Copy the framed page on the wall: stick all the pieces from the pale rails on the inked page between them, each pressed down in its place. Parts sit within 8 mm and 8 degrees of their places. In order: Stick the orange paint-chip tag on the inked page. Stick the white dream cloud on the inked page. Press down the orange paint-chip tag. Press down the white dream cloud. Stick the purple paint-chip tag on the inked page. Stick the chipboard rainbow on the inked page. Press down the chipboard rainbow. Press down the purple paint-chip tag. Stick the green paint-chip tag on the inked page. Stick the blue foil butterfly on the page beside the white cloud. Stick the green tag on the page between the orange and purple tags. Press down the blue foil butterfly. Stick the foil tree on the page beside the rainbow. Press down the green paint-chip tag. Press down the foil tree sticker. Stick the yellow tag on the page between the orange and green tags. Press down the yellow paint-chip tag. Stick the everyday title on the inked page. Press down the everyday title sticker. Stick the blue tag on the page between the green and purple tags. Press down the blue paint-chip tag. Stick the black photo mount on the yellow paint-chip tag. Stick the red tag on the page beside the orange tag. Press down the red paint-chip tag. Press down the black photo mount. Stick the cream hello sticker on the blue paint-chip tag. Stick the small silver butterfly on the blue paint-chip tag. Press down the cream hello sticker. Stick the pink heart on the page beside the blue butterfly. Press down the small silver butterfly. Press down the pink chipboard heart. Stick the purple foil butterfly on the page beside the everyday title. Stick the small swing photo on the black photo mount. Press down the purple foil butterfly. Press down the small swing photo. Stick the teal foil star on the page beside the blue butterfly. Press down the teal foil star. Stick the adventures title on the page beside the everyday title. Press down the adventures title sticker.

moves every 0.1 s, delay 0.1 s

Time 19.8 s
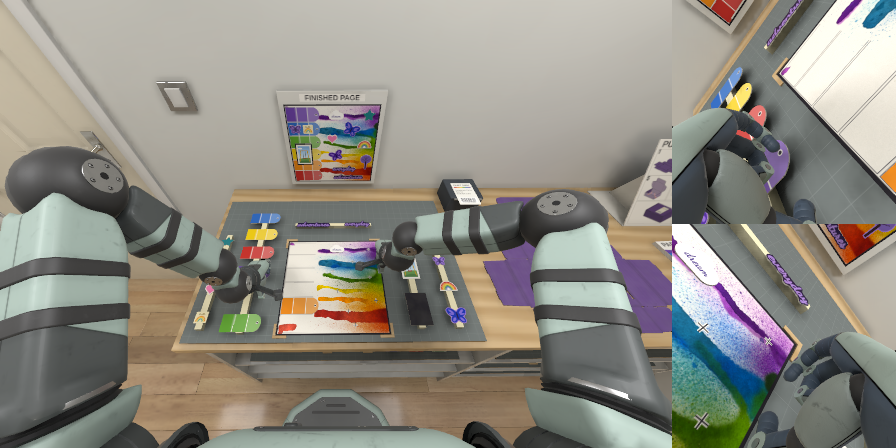C551 R532661342500600497503503600020t514517591i514562592m505537562r492534555e575565300 L445661328500600498501498400032t513491591i513431591m505464563r492466555e425546296 E500550

R548500481 L473499521502500500500
R548500480500499500500e547502469 L481499515
R548499480501499500500 L491499507
R547499481501499500500
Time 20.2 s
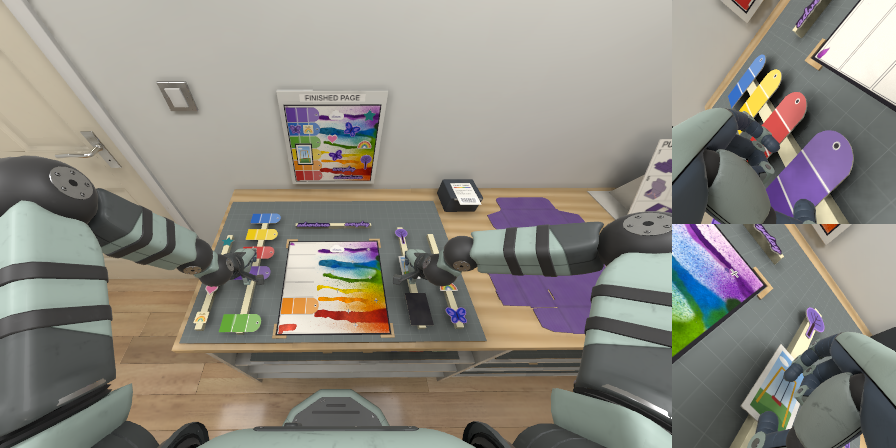C551 R553661334500600498502502600020t514517591i514562592m505537562r492534555e596564289 L434662336500600500501500400032t513491591i513431591m505464563r492466555e416547293 E500550

R548500481
R545500482501499500500
R536500485
R525500489501499500500
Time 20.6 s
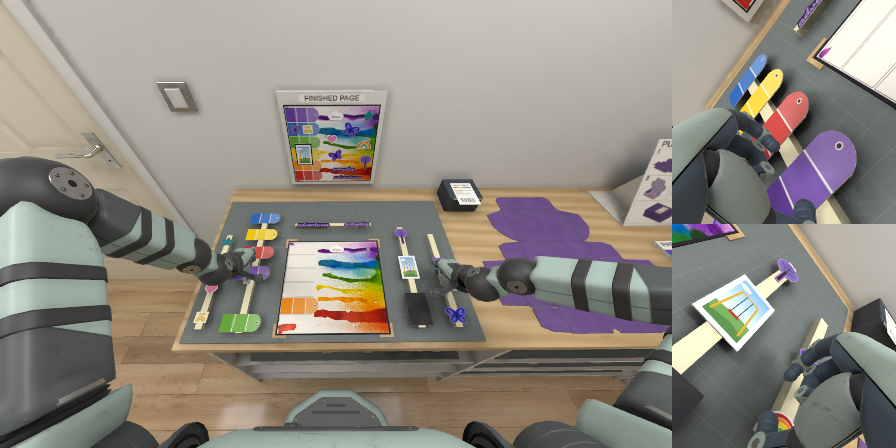C551 R573661327500600500500500600020t514517591i514562592m505537562r492534555e613566269 L434662337500600500501500400032t513491591i513431591m505464563r492466555e415547294 E500550

R512499494
hold
hold
hold
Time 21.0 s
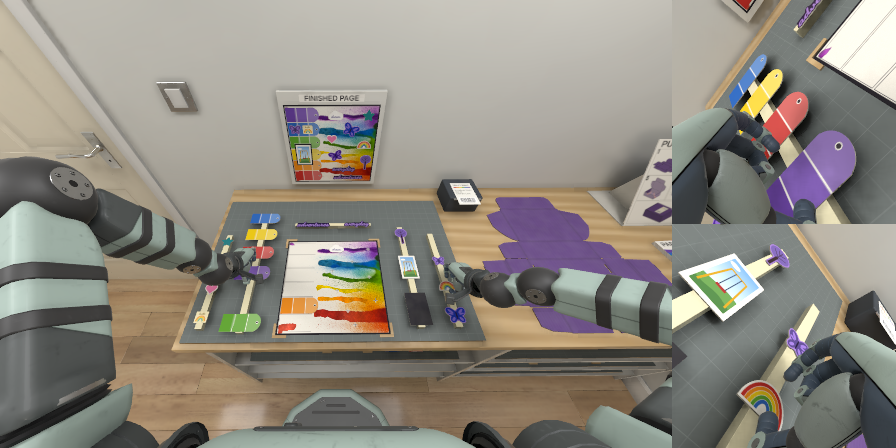C551 R577661325499600500500500600020t514517591i514562592m505537562r492534555e618568261 L434662337500600500501500400032t513491591i513431591m505464563r492466555e415547294 E500550

hold
hold
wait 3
R500506500 L498506499500501500500
R501511501500499500500 L498513499
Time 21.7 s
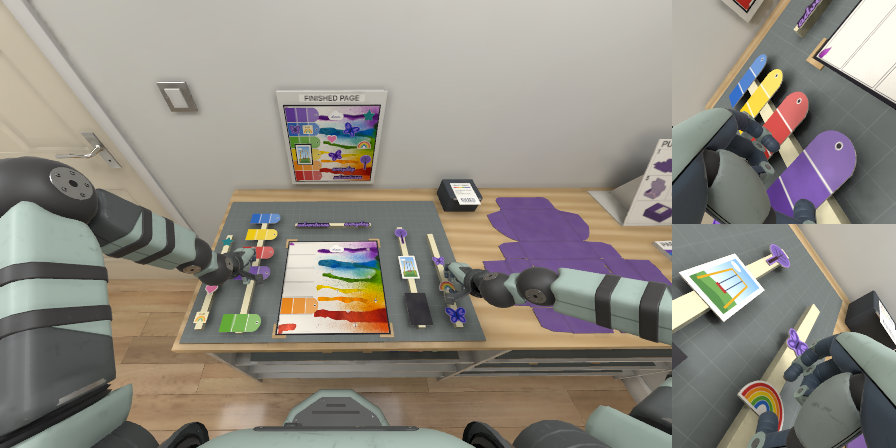C551 R577661325500600500500500600020t514517591i514562592m505537562r492534555e618568261 L434662337500600500501500400032t513491591i513431591m505464563r492466555e415547294 E500550

R501512501 L498514499
R500510500 L499510499
R500506498 L499506498
hold
